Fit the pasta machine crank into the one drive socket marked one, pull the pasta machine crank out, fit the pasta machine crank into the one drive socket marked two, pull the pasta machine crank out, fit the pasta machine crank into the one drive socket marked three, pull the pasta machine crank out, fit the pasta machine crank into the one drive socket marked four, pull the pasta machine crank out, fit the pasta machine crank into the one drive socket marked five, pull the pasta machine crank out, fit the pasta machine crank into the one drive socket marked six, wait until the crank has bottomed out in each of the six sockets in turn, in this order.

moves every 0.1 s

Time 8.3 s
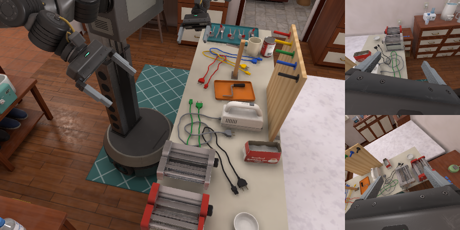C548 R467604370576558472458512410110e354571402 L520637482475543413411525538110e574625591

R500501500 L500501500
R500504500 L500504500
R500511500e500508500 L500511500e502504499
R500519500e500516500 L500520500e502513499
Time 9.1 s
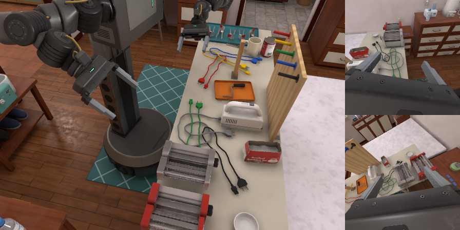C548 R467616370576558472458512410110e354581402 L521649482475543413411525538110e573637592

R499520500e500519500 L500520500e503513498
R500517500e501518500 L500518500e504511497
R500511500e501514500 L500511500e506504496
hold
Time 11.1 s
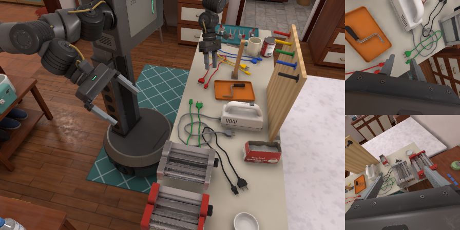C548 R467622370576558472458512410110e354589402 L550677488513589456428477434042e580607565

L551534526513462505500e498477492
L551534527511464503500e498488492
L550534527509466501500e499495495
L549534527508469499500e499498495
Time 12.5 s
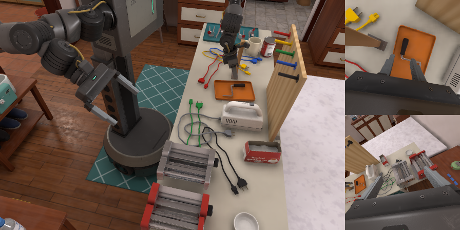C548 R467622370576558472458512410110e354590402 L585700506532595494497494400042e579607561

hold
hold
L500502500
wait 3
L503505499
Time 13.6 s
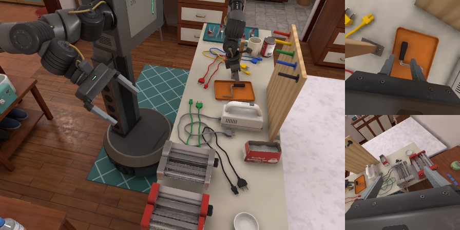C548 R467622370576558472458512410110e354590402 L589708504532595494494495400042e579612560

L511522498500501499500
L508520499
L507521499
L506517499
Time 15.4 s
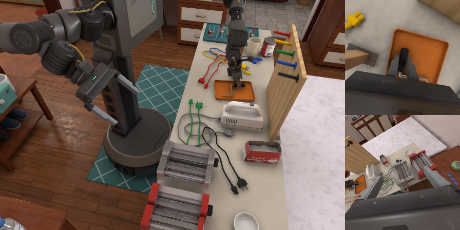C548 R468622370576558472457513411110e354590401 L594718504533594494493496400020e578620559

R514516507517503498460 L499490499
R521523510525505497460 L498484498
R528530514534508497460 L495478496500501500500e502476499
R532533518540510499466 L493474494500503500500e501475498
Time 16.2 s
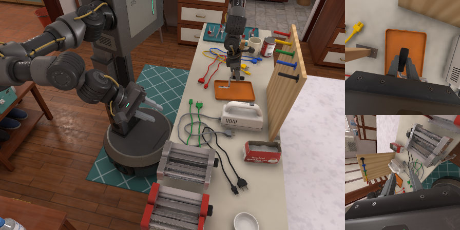C548 R489643383575564515442575470036e375603383 L587700498530595488474496403020e579607559

R528529529543511513500 L477476477500524500500
R526527530542511515500 L476479475499524499500
R525525533541510518500 L475481474499523499500
R525524535540510521500 L474482473498523498500
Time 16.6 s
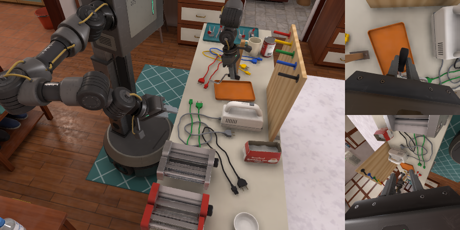C548 R501654395567561543427564524036e391615375 L577690488526594478444496417020e578601556

R524522537538509524500 L474483473498522498500
R522521539537508527500 L474485473498522497500e494483485
R520519542536507529500 L473485473498521497500
R518518544534507531500 L473484472498521496500
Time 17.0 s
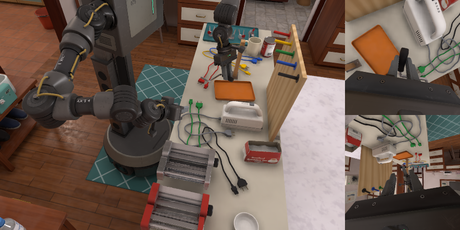C548 R510662410553552567418513555036e410628373 L566683477521592468421497439020e576596550

R517517547532505533500e546523503 L473484473497521496500
R516515549530504535500e547523506 L474484473497521496500
R515513552528502537500 L475484474497520495500
R514512555526501538500 L476485476497519495500
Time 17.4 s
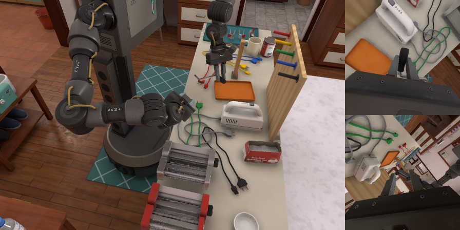C548 R517668430535540585430451552036e428639376 L556677467516590459407501464020e573592544

R512511556523499539500 L478486479497518495500
R511510556520498539500 L482487483497515496500
R509508550516497534500 L486488487497512496500
R507506541512497526500 L490491491498509497500
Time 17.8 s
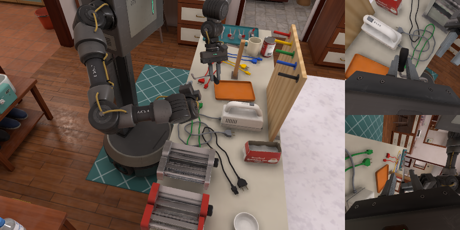C548 R522671451515526595467410530036e447650384 L548671459512587453401506485020e571590540

R504504528508498518500 L493494493499506498500
R502503517505499511500 L495497495499504499500
R501502507502500505500
hold
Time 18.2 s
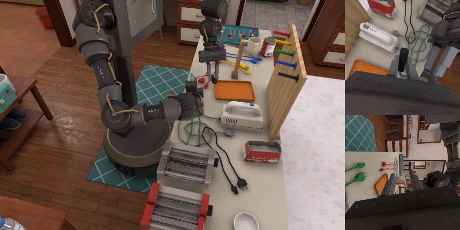C548 R523672460509520598484404521036e453654388 L546669457511586451401508491020e570589539

R500500500500500500500
hold
R500501500
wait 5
R500502500
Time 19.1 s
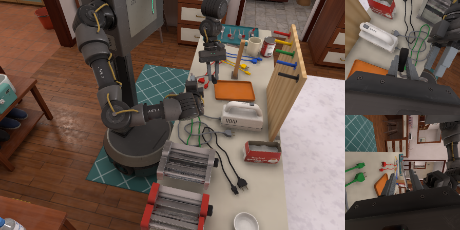C548 R523672460509520598484404521036e453654388 L546669457511586451401508491020e570589539

hold
hold
hold
R501502504
R501503508
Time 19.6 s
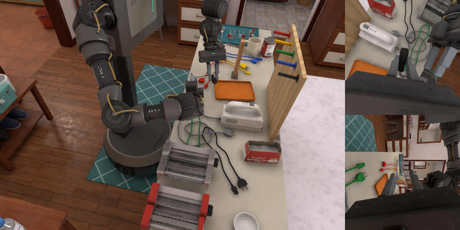C548 R524673460509520598484404521036e453655388 L546669457511586451401508491020e570589539

R502504514500499500500
R502505517
R502505520
R502505518
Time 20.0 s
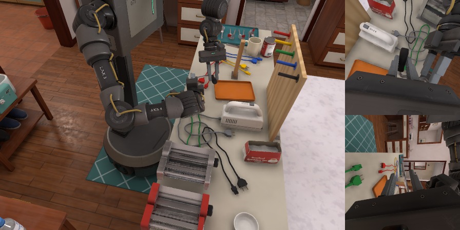C548 R524674467508520598484404521036e455657391 L546669457511586451401508491020e570589539

R501504515
R500503511
R500502506
hold
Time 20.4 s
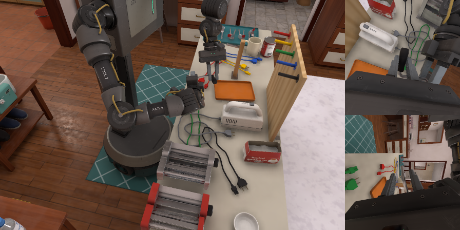C548 R525675471508520598484404521036e456660393 L546669457511586451401508491020e570589539

hold
R500501500500500500464
hold
hold
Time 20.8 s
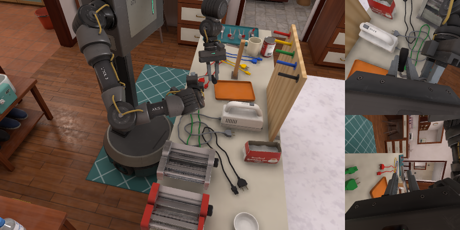C548 R525675471508520598484404521018e456660393 L546669457511586451401508491020e570589539

hold
hold
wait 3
L500500500500500500522
hold
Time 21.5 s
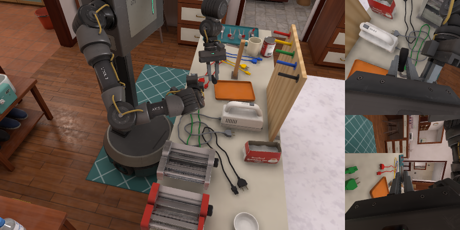C548 R525675471508520598483404521008e456660393 L546669457511586451401508491020e570589539

hold
hold
hold
hold
L499499502
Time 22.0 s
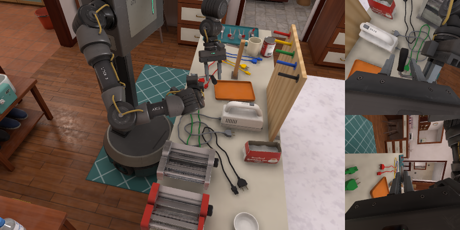C548 R525675471508520598484403521008e456660393 L546669457511586451401508491042e570589539

L499495504
R499502498500501498500 L497486510
R497503495500503497500 L495475516
R492506488500508495500 L493468522
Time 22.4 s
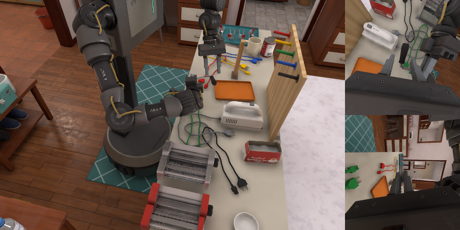C548 R524676470511519597482404521008e454660393 L545662462511586451401508491042e570584542

R487508480500514491500 L492466523e496465521
R481512470500521487500 L493472520e495468519
R476515460499526484500 L495480514
R472517453498530482500 L497490508
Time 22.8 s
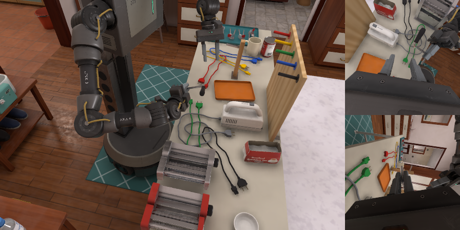C548 R516680457543516589473409530008e427665389 L542651469511586451401508491042e569574550

R470516450497531482500e400491501
R469516448495533482500e405483506
R469516447494533483500
R469516445493534484500
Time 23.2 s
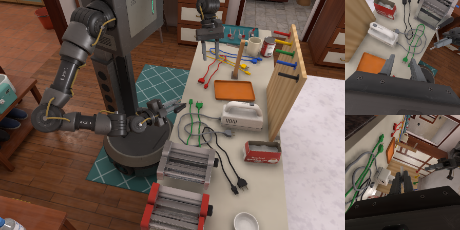C548 R503686436580507560470419550008e390661392 L542651470511586451401508491042e569573550

R469516444492534485500
R470515443491534487500
R471515444491533489500
R474514447491531491500
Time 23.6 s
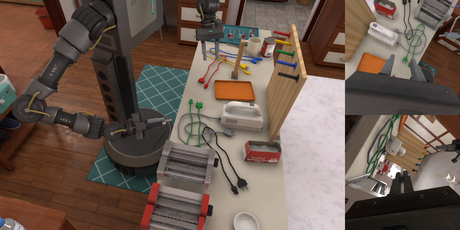C548 R490692414598497518485431571008e370658403 L542651470511586451401508491042e569573550

R478512455492526493500
R483510463494521495500
R486509468495518496500
R487509469495518497500
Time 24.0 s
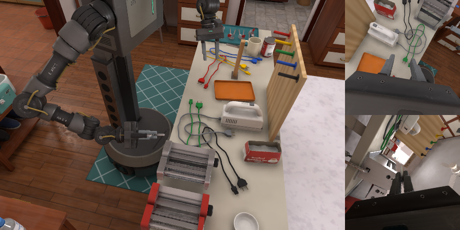C548 R483695399599491491502438578008e363663414 L542651470511586451401508491042e569573550

R486509467495519497500
R487508469495518497500
R490506478496513498500
R495503488498508499500
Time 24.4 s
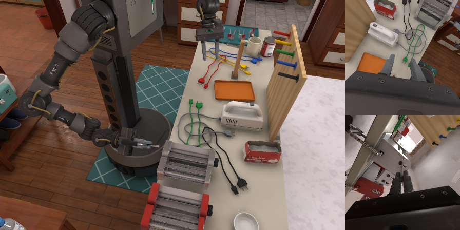C548 R478697388595487471517443580008e362669423 L542651470511586451401508491042e569573550

R498502495
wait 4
R500501500
hold
hold
R505502502
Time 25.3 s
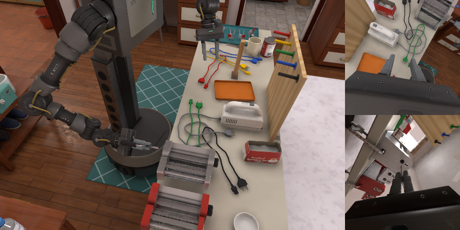C548 R478697388594487469518442580008e362670424 L542651470511586451401508491042e569573550

R509502503499501501500
R513502501
R514501499e508502493
R514501497
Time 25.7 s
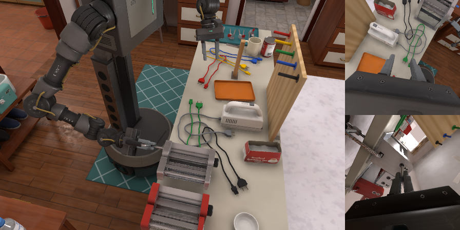C548 R483698388594487468519443580008e365673423 L542651470511586451401508491042e569573550

R513501497
R513500497
R514501497
R515501497
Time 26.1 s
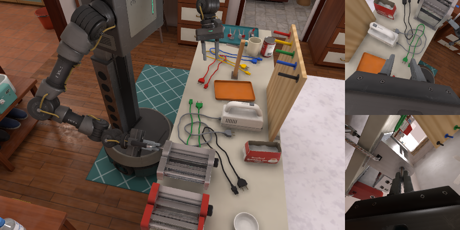C548 R488698387594487468519443580008e369675422 L542651470511586451401508491042e569573550

R514501497
R510501498
R506501498
R506501498500500500500
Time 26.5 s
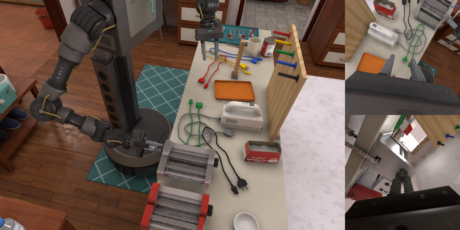C548 R490698386594487468519443580008e371676422 L542650470511586451401508491042e569573550

hold
L502502500
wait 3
R499501500
R492501502
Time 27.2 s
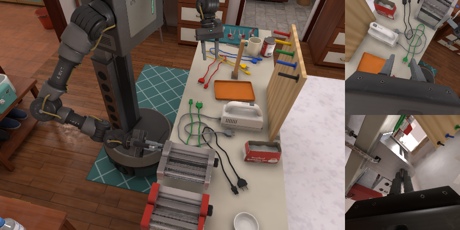C548 R490698386594487468519443580008e371676422 L542651470511586451401508491042e569573550

R483501504
R476501505
R476501504496500501500 L497500500
R482500501491500502500
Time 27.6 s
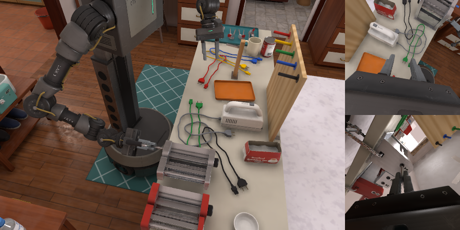C548 R482697388594487469520446582008e366673423 L542651470511586451401508491042e569573550

R490500496482500504500
R495501493474500506500 L502502500
R498502491465500507500 L501501501
R497501489458499509500e505485476
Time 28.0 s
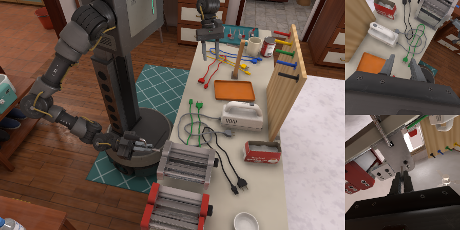C548 R479697385595484474523484596008e365669419 L542651470511586451401508491042e569573550

R497501487456500510500e505481473
R497501486456500510500
R497502486456500509500
R497502486455500510500
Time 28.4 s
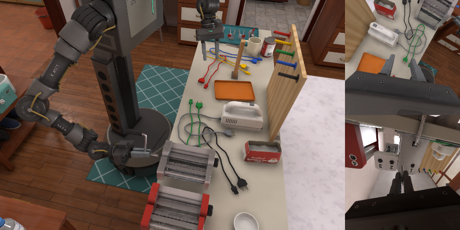C548 R478698379598485485520546586008e367663410 L542651470511586451401508491042e569573550

R498502487455500510500
R497503488457500510500
R497503488462500508500
R498503490469500507500
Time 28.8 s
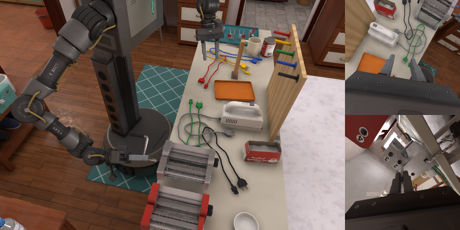C548 R477698375599492491511588547008e369657402 L542651470511586451401508491042e569573550

R498502493479500504500
R499501497489500503500
R499501499496500501500
hold
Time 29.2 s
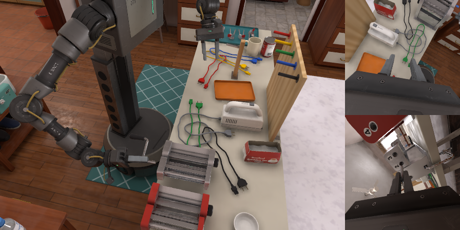C548 R476699373600495492507594533008e370654400 L542651470511586451401508491042e569573550

R500501500
R501500500500500500500
hold
R500501500
hold
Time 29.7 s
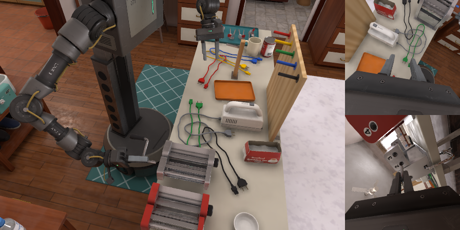C548 R476698373600495493507594533008e370654400 L542651470511586451401508491042e569573550

R503501499
R509501498
R513501497501501500500
R514501497
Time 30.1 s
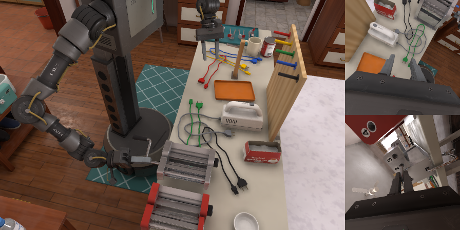C548 R480699372600495492508594533008e372655399 L542651470511586451401508491042e569573550

R514501498
R514501497
R514501497
R514501497
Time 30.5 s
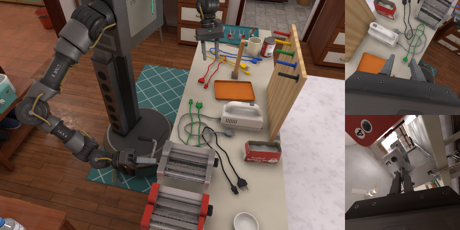C548 R485699371600495492508594533008e375657399 L542651470511586451401508491042e569573550

R512501498
R508501498
R505501499500500500500
hold
R506501499500500500500 L502502500
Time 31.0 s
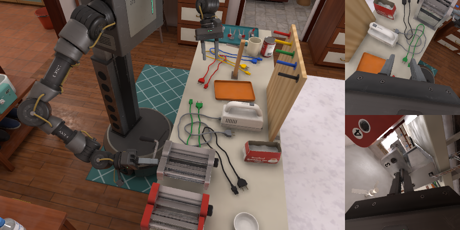C548 R486699371599494492508594533008e376659399 L542650470511586451401508491042e569573550

hold
hold
R499501501
R491501502
R483501504
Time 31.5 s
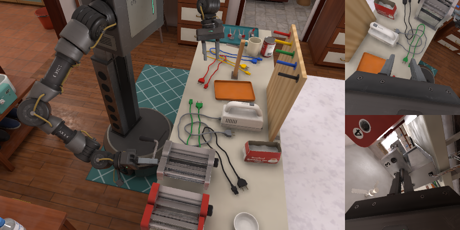C548 R485699371599494492508594533008e375658399 L543651470511586451401507491042e569573551

R476501506
R476501505497500501500 L497500500
R482501503491500502500
R491501499481500504500
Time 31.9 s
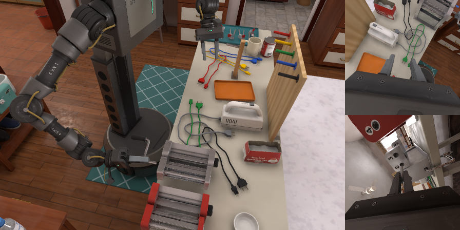C548 R477698373600496492506597525008e371654399 L542651470511586451401508491042e569573550

R495503497473500506500
R498503494463500508500 L501501501
R498503493457500509500
R498503492455499510500
